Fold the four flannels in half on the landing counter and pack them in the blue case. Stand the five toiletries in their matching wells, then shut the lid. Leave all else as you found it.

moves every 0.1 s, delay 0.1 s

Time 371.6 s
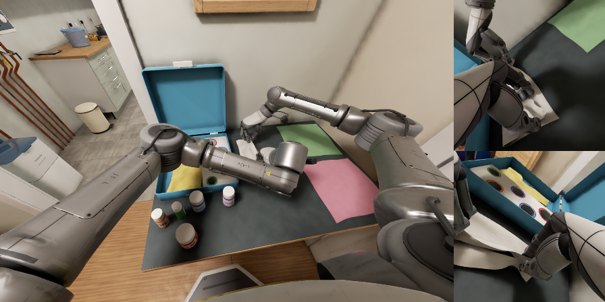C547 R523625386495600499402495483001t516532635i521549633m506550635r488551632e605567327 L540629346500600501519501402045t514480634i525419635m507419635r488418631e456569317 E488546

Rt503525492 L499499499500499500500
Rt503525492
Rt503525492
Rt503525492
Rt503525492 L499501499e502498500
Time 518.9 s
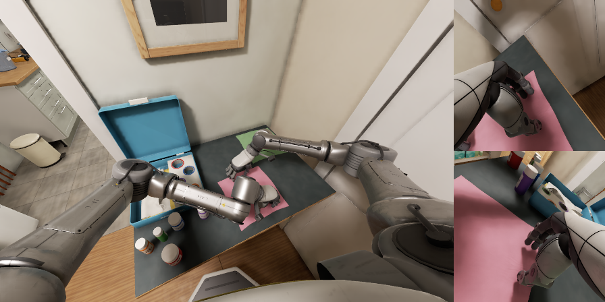C547 R513660357499600499408499460052t513517634i525585636m507584635r489585631e603588321 L539660318502600501409502460051t513483634i525416636m507415636r488415631e428595309 E488546

hold
L499500499
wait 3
R499500499 L499500499
R499502498 L499501499
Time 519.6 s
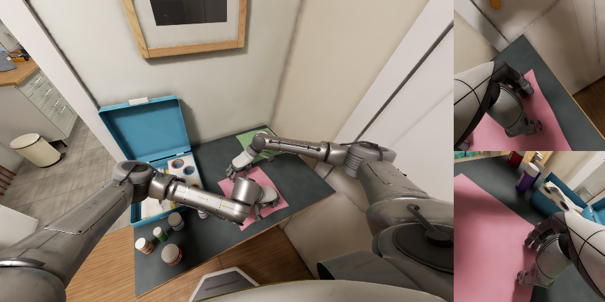C547 R513661357499600500408499460052t513517634i525585636m507584635r489585631e603589320 L539661318502600501409502460051t513483634i525416636m507415636r488415631e428596309 E488546

R499503498 L500502499
R499502499 L500502499
R499502499 L499502499
R499503499
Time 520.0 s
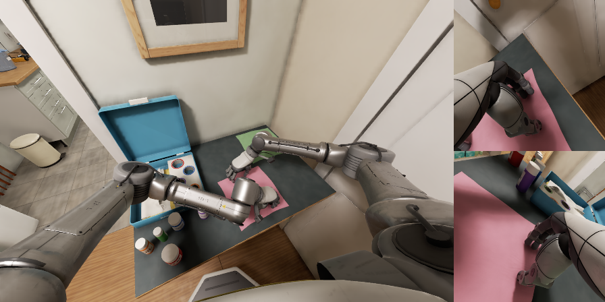C547 R513663357499600499408499460052t513517634i525585636m507584635r489585631e603590320 L539662318502600501409502460051t513483634i525416636m507415636r488415631e428597308 E488546

R500503499 L499501499i500499499
R500503499t500501500i500500499m500501500 L499502499
hold
L500502499
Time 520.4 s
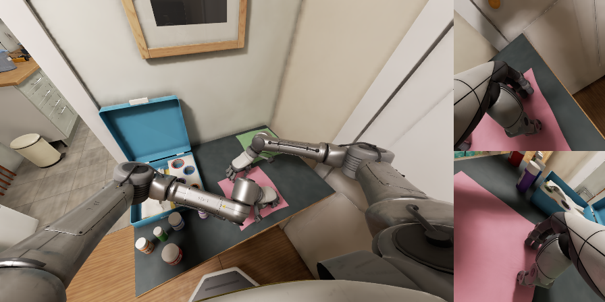C547 R513663358499600500408499460052t513516634i525584635m507584635r489585631e603590321 L539663319502600501409502460051t513483634i525415635m507415636r488415631e428597309 E488546

L500503499t500500501
hold
Ri500500501
Rt500501501
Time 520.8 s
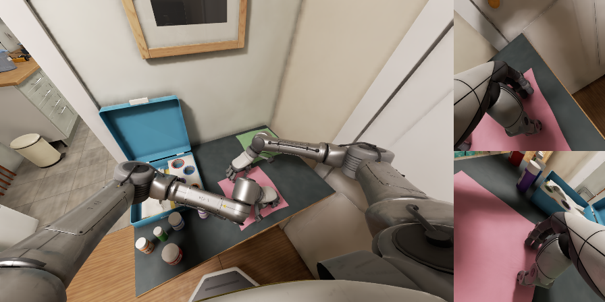C547 R513663358499600500408499460052t513517634i525584635m507584635r489585631e603590321 L539663319501600500408501460051t513483634i525415635m507415635r488415631e428597309 E488546

hold
Ri500501500m499501501
Rt500501500
L499502499
hold
Rm500501500 L499503499500500500500
R499502499
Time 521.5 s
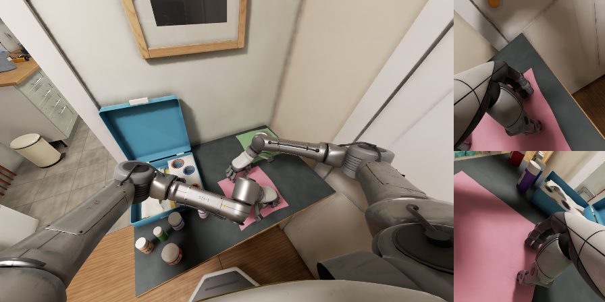C547 R513663358499600500408499460051t513517634i525585636m506585635r489585631e603590321 L539663319501600500408501460051t513483634i525415635m507415635r488415631e428597309 E488546

L499502499
Li500500501
Lt500500499
R500503499
hold
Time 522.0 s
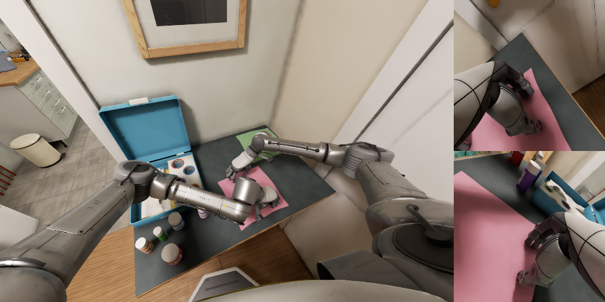C547 R513663358499600500408500460052t513517634i525585635m506585635r489585631e603590321 L539663319501600500408501460051t513483634i525416636m507415635r488415631e429596309 E488546

hold
hold
L499503499i501499500
R499502499 L499503499500500500500t500500501
Rm500500501 Lt500499501
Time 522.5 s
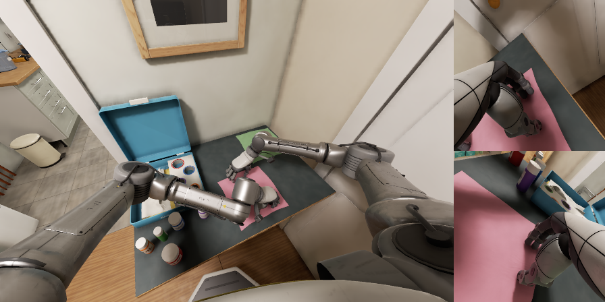C547 R513663358499600500408500460051t513517634i525585635m506585635r489585631e603590321 L539663319501600501408502460051t513483634i525416635m507416635r488415631e428597309 E488546

R499503499t500501500
Rt500501499
hold
L499502499
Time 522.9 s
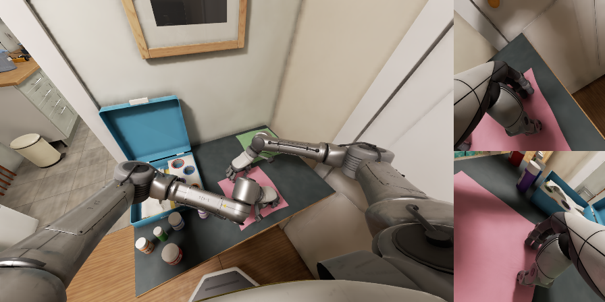C547 R513663358499600500408499460052t513517634i525585635m507584635r489585631e603590321 L539663319501600500408501460051t513483634i525415636m507415635r488415631e428597309 E488546

Li500499500
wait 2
Rt500503500i500497500m500498500r500497500 Lt501497500i500503500m500503500r500502500
Rt501505501i500495500m500495500r500495500 Lt501495500i500505500m500505500r500505500
Ri500495500r500495500 Lm500505500
Ri500495500m500495500r500495500 Li500506500m500505500r500505500
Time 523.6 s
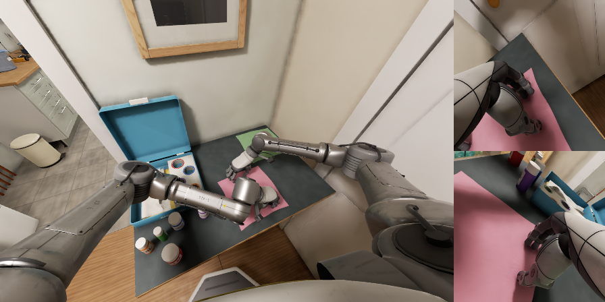C547 R513663358499600500408499460051t513516634i525582636m507584635r489583632e603590321 L539663319501600500408501460049t513483634i525417636m507418636r488417631e428597309 E488546

Rt500501500i500495500m500495500r500495500 Lt501494500i500506500m500506500r500505500
R500503499500499500500i500495500m500494500r500495500 Li500506500m500506500r500505500
Ri500495500m500499500r500495500 Lt500498500i499507500m500506500r500505500
Rt500501500i500494500r500495500 Li499507500m500506500r500505500
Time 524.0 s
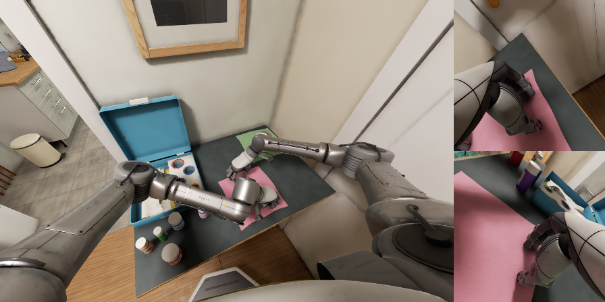C547 R513663358499600500408499460046t513516634i525576636m507581636r489576632e603590321 L539663319501600500408501460043t513482635i525422636m507425636r489424631e428597309 E488546

Ri500494500r500495500 Li499503499m500506499r500505500
Rt500503499i500497499m500499499r500498500 Lm500506499r500505500
Rt501512499i499492498m500496499 Lm500505500r500505500
Rt502520497i499488497m500494499 L499503499m500504500r500505500
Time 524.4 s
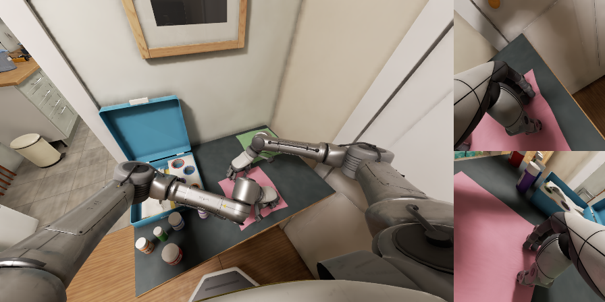C547 R513663358498600500409499459045t513516634i525575636m507581635r489570632e603590321 L539663319501600500409501460038t513482635i525424635m507432635r489430631e428597309 E488546

Rt502524495i498485496m500493498 Lm500504500r500505500
Rt502522495i499490497m500494499r500498500 Lm500505500r500505500
Rt501516496i499493498m500494499r500496500 Li500499500m500505500r500505500
Rt499507499m500495500r500495500 Lm500505500r500505500
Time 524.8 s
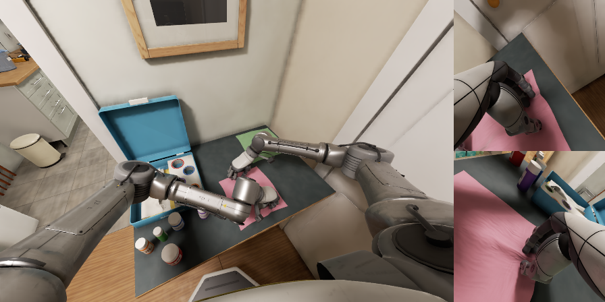C547 R513663358499600500409499459013t517538630i524561632m507573633r489570632e602590321 L539663319501600500408501460035t513483635i524425635m507438635r489436631e428596309 E488546

Rt499505500i500495500m500495500r500495500 Lm500505500r500505500
Rt499505499i500495499m500495500r500496500 Lm500505500r500505500
Rt499506498i500493498m500494499r500496500 Lm500505500r500505500
Rt499508497i499492498m500495499r500496500 Lt501494499r500503500
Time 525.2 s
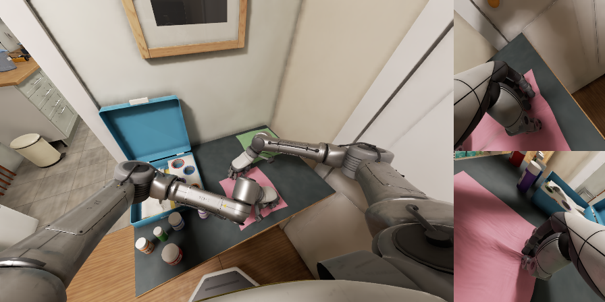C547 R513663358499600500409499459005t518542631i524558633m507568634r489564632e603590321 L539663319501600500408501460032t513482635i524424635m507444636r489443631e429597309 E488546

Rt500508498r500496500 Lt502484498i500504499m500503498r500495500
Rt500509497i499491497m500497500 Lt502477496i500509498m499505497
Rt500510497i499491497r500497500 Lt502475494i499512498m499506497r500496500
Rt500510497i498490497m500497500 Lt502478494i499509498m500505498r500501500
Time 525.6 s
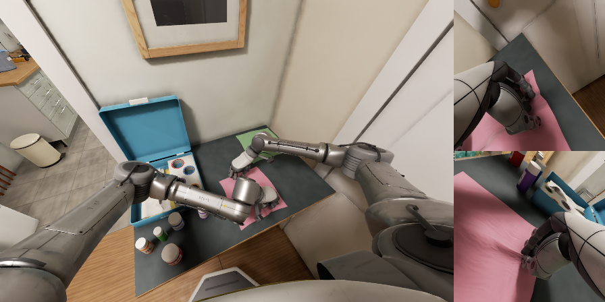C547 R513663358499600500409499459001t518543631i524557634m507563633r489560632e603590321 L539663319501600500408501460019t515473634i525428634m506448634r489441631e428597309 E488546

Rt500511497i498490497r500497500 Lt501484496i499507499m500506499r500503500
Rt500512496i498489497m500497500 Lt500487496i500504499r500504500
Rt500513496i498488496r500497499 Lt500488496i500504499m499506498
Rt501513496i498488496m500497500 Lt501487496i500504499r500503500
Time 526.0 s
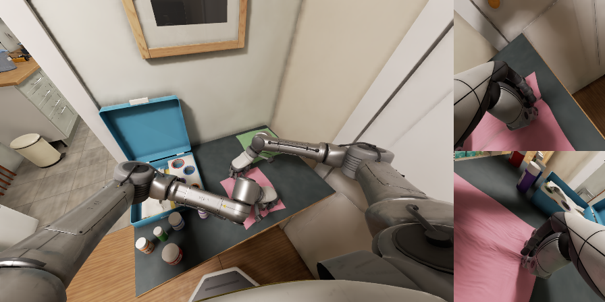C547 R513663358499600500409499459000t517543632i524557635m507560633r489557632e603590321 L539662319501600501408501460001t517461632i524438633m507450634r489443631e428597309 E488546

Rt501514495i498487495m500497499r500497500 Lt501487496
Rt501515494m499496499 Lt501486496r500502500
Rt501515494i497487495r500498500 Lt501486496i500503500r500502500
Rt501515494 Lt501486496
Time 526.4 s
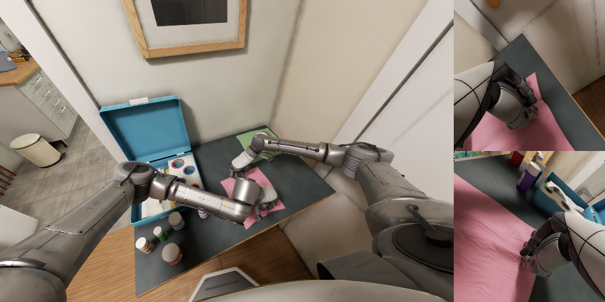C547 R513663358499600500409499459000t517543632i526555635m506558633r489554632e603590321 L540662319501600501408501460000t517460632i524440632m506450635r489446631e429597309 E488546

R501503500t501515494i496487495r500499500 L499503500t501486495r500502500
R501500500t501515495m500498500r500499500 L499501500t501486495i499504499
R500496500t500512496r500499500 L499498499t501486495
R499492500t500512496i498486495m500498500 L499494499t501487496
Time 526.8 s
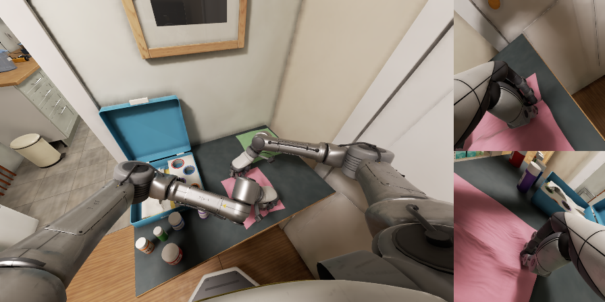C547 R514663358499600500409499459000t518547631i524554635m506556633r489552631e603590321 L539662319501600500408501460000t517459632i524441633m506449635r489448632e428597309 E488546

R499489499t499494503i501497499m501502502 L498491498t500487496
R499492498t499497503i501496499m501499502 L499493498t500489496i500504498
Rt500500502m501498501 Lt500490496i500505498
Rt501504500m500495500 Lt500491496
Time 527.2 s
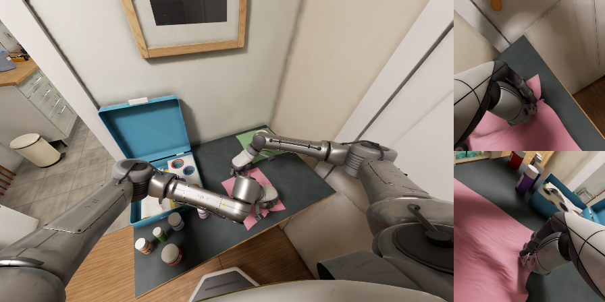C547 R513660357499600500409499459000t517543634i525554636m507556635r489552631e604588321 L539659318501600500409501460000t518454631i524440633m506451634r489449632e428595309 E488546

R499499499t501506500 Lt500491496i499506498
Rt500503500i499501500m500501500r500504500 L499499499t500491496
Lt500492497
Lt500492497
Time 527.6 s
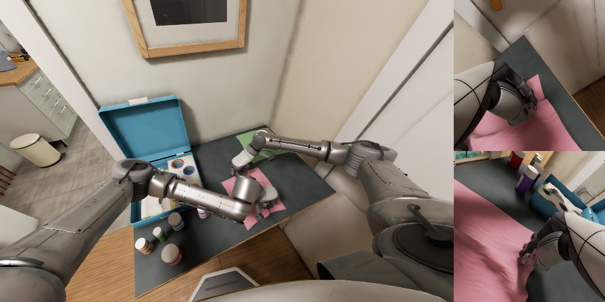C547 R513660357499600500409499459000t517544636i526554636m507554636r489552631e603588321 L539659318501600500408501460000t518452630i524441633m506451634r489449632e428595309 E488546

Lt498510504i501495502m501498501
R500499499t500500499i500504501m500502500r500502500 Lm501486501r500492499
R501499499t498487501i502516503m500516502r500516502 L498500498t498512503i501493502m501479504r500486500
R502499499t495470500i503536503m500531502r500530502 L497500498t498512502i500492501m500486501r500483500
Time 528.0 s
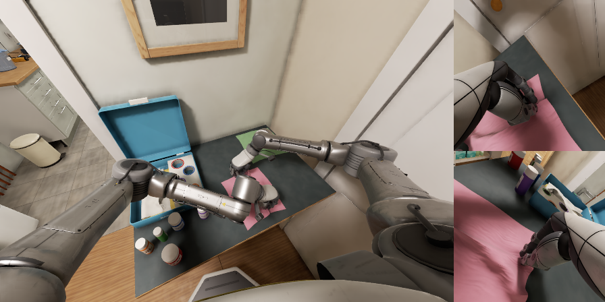C547 R513660357499600500409499459000t517543635i525554636m507555636r489556631e603588321 L539659318501600500408501460000t517457633i525438635m507447635r489447631e428595310 E488546

R503498499t494464498i501538500m499532499r500538499 L496499498t498511500i500490500m500488499r500489500
R503498499i499527498m499520498r500526498 L496499498t498511500i500489500m500489498r500488500
R502498499i498517496m500514498r500513498 L497499498t498511500i500489500m500487500r500487500
R502498499i499506497 L497500498t498511500i500489500m500488500r500486500
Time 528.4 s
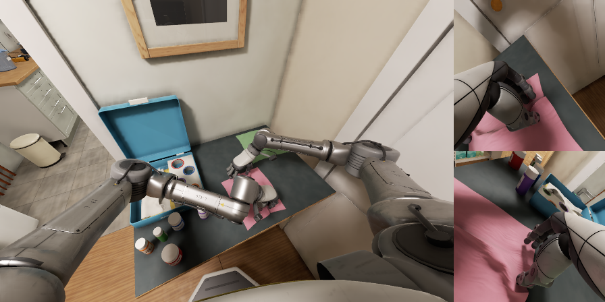C547 R515659358499600500409499459066t512509634i526591638m506590636r489595632e604588320 L538659318501600500408501460029t515472634i525426635m507427635r489429631e427595309 E488546

R502498499 L497500498t498511500i500489500m500489500r500488500
R502498499 L496499497t499508500r500492500
R502498499 L496499497i500496500
R502498499 L497499497
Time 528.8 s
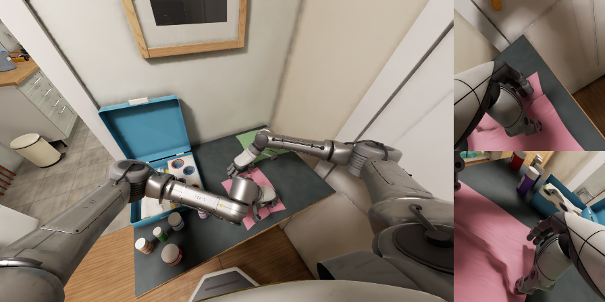C547 R516659358499600500409499459076t511505634i525597635m507597635r489598631e605587320 L537659317501600500409501460056t513485634i525413636m507413635r488412631e425595309 E488546

R502498499 L497499498
R502498499 L497499498
R501498499
hold
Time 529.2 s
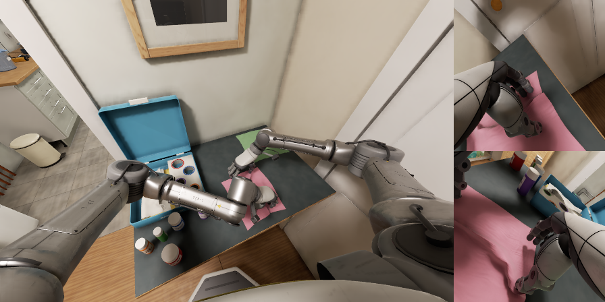C547 R517658358499600500409499459076t511505634i525597635m507597635r489598631e606587319 L536659317501600500408501460058t512487634i525412636m507412635r488411631e424596309 E488546

hold
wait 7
R500497499
R501495499 L499500499
R503494500
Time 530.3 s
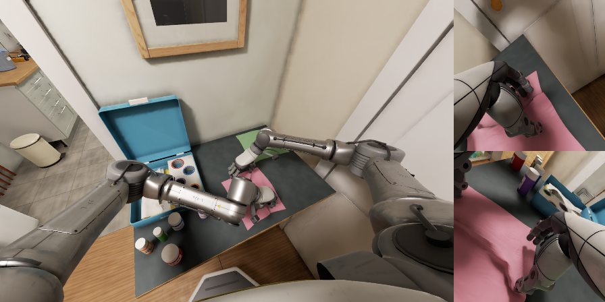C547 R517658358499600500409499459076t511505634i525597635m507597635r489598631e606587319 L536659317501600500408501460058t512487634i525412636m507412635r488411631e424596309 E488546

R504494500 L499500499
R505495500 L499501499
R507496501 L499502498
R509498502 L500501498
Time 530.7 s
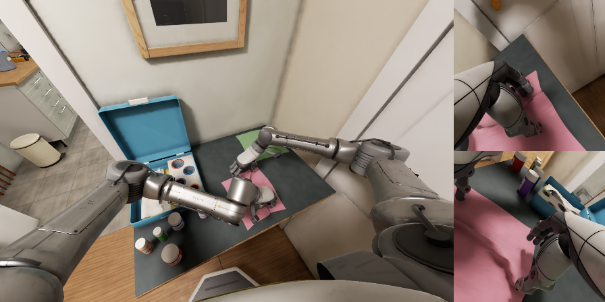C547 R519656358499600500409499459076t511505634i525597635m507597635r489598631e608585319 L536660317501600500409501460058t512487634i525412636m507412635r488411631e424596309 E488546

R510500502 L500501499
R507502501 L500501499
R503503500 L499501499
R501505499 L499501499
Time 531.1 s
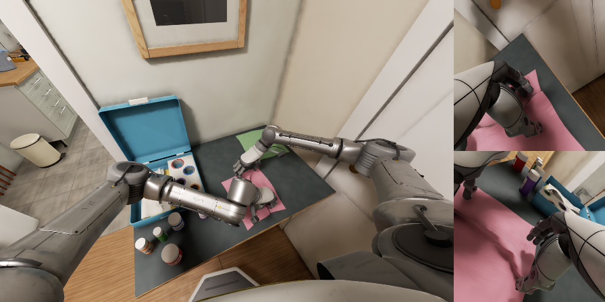C547 R523656360499600500409499459076t511505634i525597635m507597635r489598631e609585318 L536661317501600500409501460058t512487634i525412636m507412635r488411631e424597308 E488546

R500507499 L499501499
R499508499
R499508499 L500500498
R500506499
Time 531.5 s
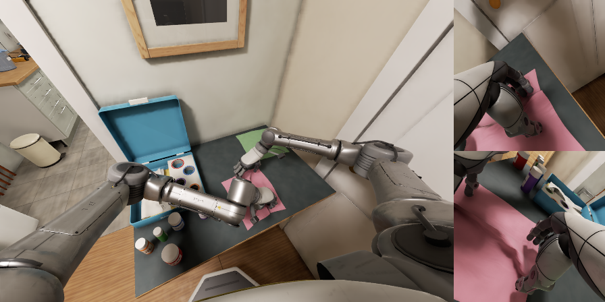C547 R524659360499600500409499459076t511505634i525597635m507597635r489598631e609586318 L536662317501600500408501460058t512487634i525412636m507412635r488411631e424597308 E488546

R500504499 L499500499
R499502498
hold
R499499499
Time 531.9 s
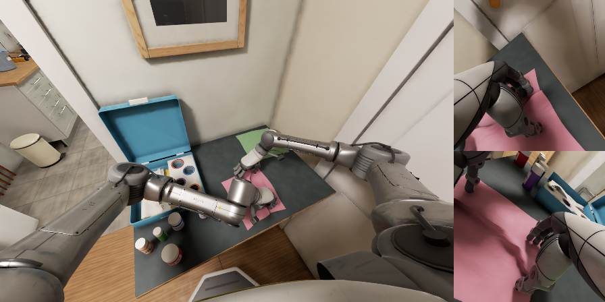C547 R524662360499600500409499459076t511505634i525597635m507597635r489598631e608588317 L536662317501600500408501460058t512487634i525412636m507412635r488411631e424597308 E488546

hold
Rt501504500i500496500m500498500r500498500 Lt500497500i500502500m500502500r500502500
R498499498t501507500i500493500m500495500r500495500 Lt501494500i500505500m500505500r500505500
R497499498t502510500i500490500m500491500r500492500 Lt501491500i500508500m500508500r500508500
R496499497t502510500i500490500m500490500r500490500 Lt502490500i500510500m500510500r500510500
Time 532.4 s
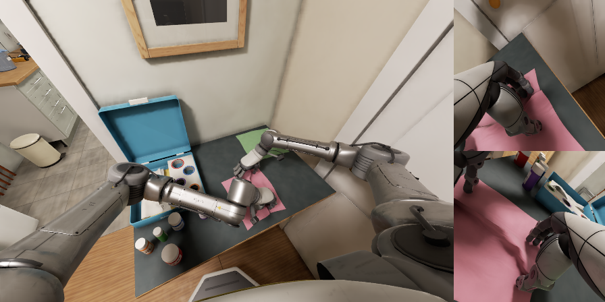C547 R523662359499600500409499459067t512510634i525592635m507594635r489595631e608588317 L536662317501600500408501460051t513482634i525415636m507415635r489415631e424597308 E488546

R496499497t502511500i500490500m500489500r500489500 Lt502489500i500511500m500511500r500511500
R496499497t502510500i500490500m500490500r500489500 Lt502490500i500511500m500511500r500511500
R496499498t501509500i500489500m500489500r500489500 Lt500497499i500503499m500501499r500506500
R497499498t501507500i500496500m500495500r500495500 Lt501490497i499506498m499503499r500506500
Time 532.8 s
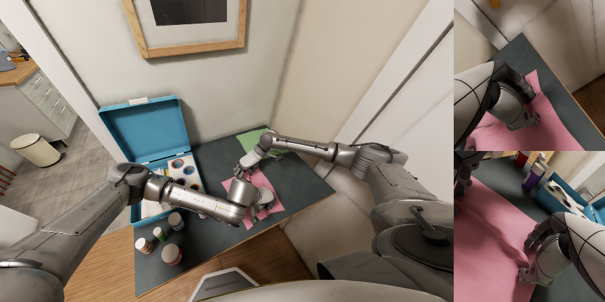C547 R522662359499600500409499459040t514523634i525578635m507580635r489581631e608588318 L536662317501600500408501460025t515470634i525429636m507429635r489428631e424597308 E488546

R497498498t500501500i500496500m500495500r500495500 Lt500499500i500502500m500503500r500501500
R496498497t500501500m500497500 Lt500499500i500501500m500501500r500502500
R496499497t500498500i500501500m499500500r500496500 Lt500493498i500504499m500502499r500502500
R497499497t500507499i499497499m500498499r500495500 Lt500501501i500500501m500501501r500499500
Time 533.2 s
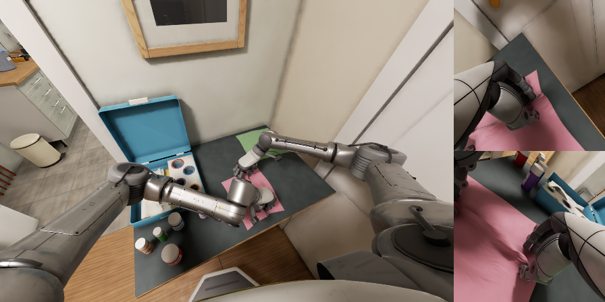C547 R521662358499600500409499459031t515526634i525573635m507574635r489574631e607588318 L536662317501600500408501460020t516467633i525431635m507430635r489431631e424597308 E488546

R497499498t501516497i499492499m500496499 Lt500497500i500501500m500501500r500502500
R496499498t502520495i499489498m500494499 Lt499505502i500498501m500499501r500499500
R496499498t501516496i499491498m500494499r500497500 Li500499500m500501500r500499500
R496499497t499506499i500496499r500496500
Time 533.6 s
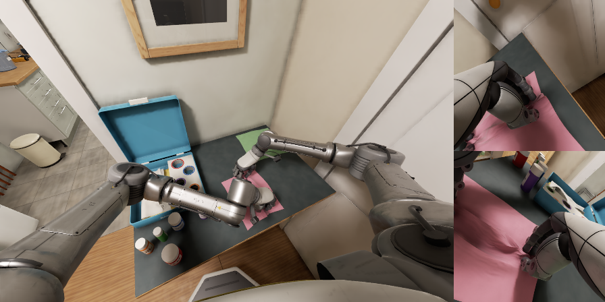C547 R519662358499600500409499459008t518543630i524564633m506569634r489570631e607589318 L536662317501600500408501460018t516466634i525432635m507430635r489432631e424597308 E488546

R496499497t498497501i500500501m500498500r500495500 Lt500501500m500501500
R497499497t498494502r500496500
R497499498t498493502i501502501m500500501r500497500
Rt498489503i501507501m500504501r500506500
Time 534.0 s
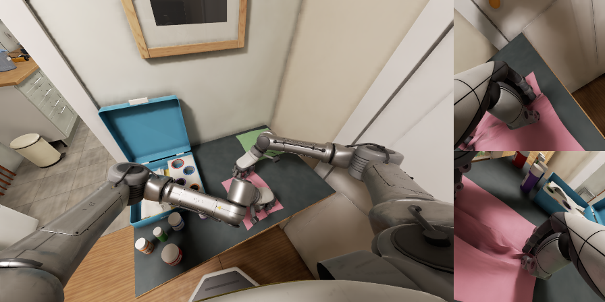C547 R518662357499600500409499459007t517541631i524563634m506566634r489564631e606589318 L536662317501600500408501460020t516468634i525431635m507431635r489431631e424597308 E488546

Rt498488502i501509501m500506501r500508500
Rt498491502r500508500
Rt499496501
hold
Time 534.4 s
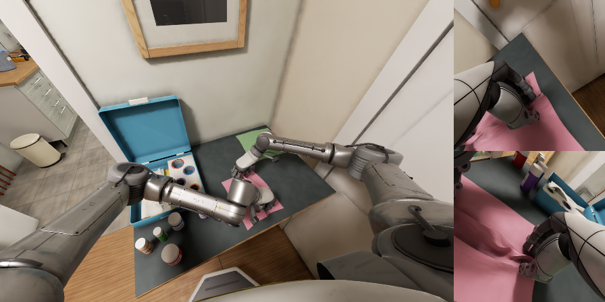C547 R518662357499600500409499459027t515529634i525572635m506572635r489572631e606589318 L536662317501600500408501460020t516468634i525431635m507431635r489431631e424597308 E488546

Rt501504500i500498500m500498500r500497500 Lt500497500i500502500m500502500r500502500
R497499498t501507500i500495500m500495500r500495500 L498499498t501495500i500504500m500505500r500505500
R495499497i500492500r500495500 L496499498t501495500i500504500m500505500r500505500
R494499496t501505500i500496500m500495500r500495500 L496499498i500504500r500504500
R494499496t501504500i500496500m500495500r500495500 L496499497t500495498m500501499r500505500
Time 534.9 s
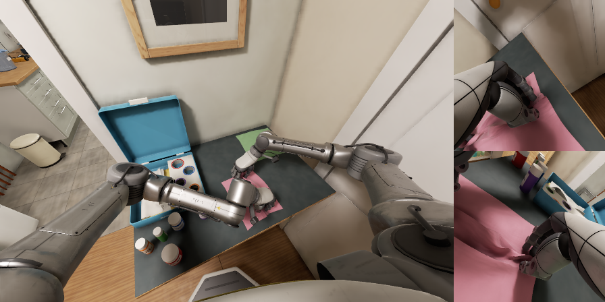C547 R517662357499600500409499459017t516534634i525567635m506568635r489568631e606589318 L535662317501600500408501460012t516463634i525434635m507436635r489435631e424597308 E488546

R495499497t500501500i500499500m501500500r500495500 L496499497t500501500i501500500m500501500r500502500
R495499497t500507498i499496499m500499499r500495500 L496500498t500499500i500501500
R495499497t500501500i500499500m500498500r500499500 L497500498t500493498i499505498m500502499r500503500
R494499497t500505499i500498500m500498500r500498500 L497499498t501486495i499508497m500504498
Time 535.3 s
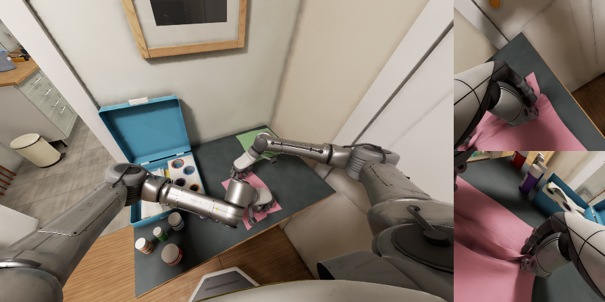C547 R515662356499600500409499459010t517538634i525564635m507565635r489562632e605590319 L534662316501600500408501460009t517462634i525436635m507437635r489438631e422598307 E488546

R494499496t501511496i499494498m500496499r500498500 L496499497t499503501i500499500m500499500r500501500
R495499496t502519493i498490497m500495498r500497500 L496499497t499507503i501496502m500498501r500496500
R495499496t501513495i499494498 L496499498
R495499497t500509497m499496498 L497499498
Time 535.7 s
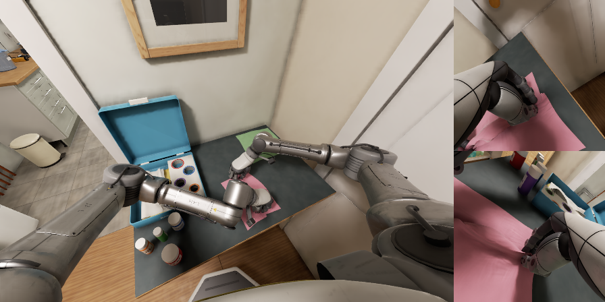C547 R513662355499600500409499459001t518545632i524560634m507564635r489560632e604590319 L532662315501600500408501460005t517459634i525438635m507437635r489440631e421598307 E488546

Rt500506498i500496499r500499500 Lt500501500
Rt500504499i500497499
Rt499501500i500498499m500501501
Rt499500500i500499499
